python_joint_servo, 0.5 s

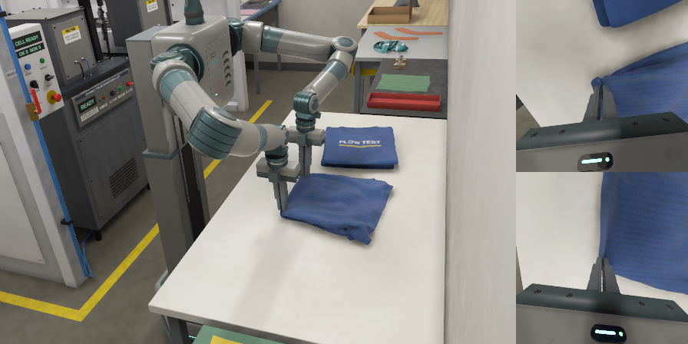R joints 89 52 -124 135 -117 61 4, 399 -232 860, 1 11 -99, 100 -9 0, 4. L joints 79 17 -107 120 -111 72 12, 419 -17 861, -1 -10 -99, 100 -9 0, 7. Torso joints 772. Base. Camera 794 -1426 1687, -32 81 -49, 94 33 -7
right.servo_j([1.554, 0.912, -2.160, 2.354, -2.045, 1.058, 0.071])
right.gripper.move(0.004)
left.servo_j([1.387, 0.291, -1.871, 2.087, -1.929, 1.260, 0.203])
left.gripper.move(0.007)
torso.move(0.772)
base.move(0.000, 0.000, 0.000)

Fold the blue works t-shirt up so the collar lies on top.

right.servo_j([1.510, 0.913, -2.166, 2.376, -2.108, 1.063, 0.106])
right.gripper.move(0.000)
left.servo_j([1.358, 0.288, -1.888, 2.112, -1.973, 1.265, 0.241])
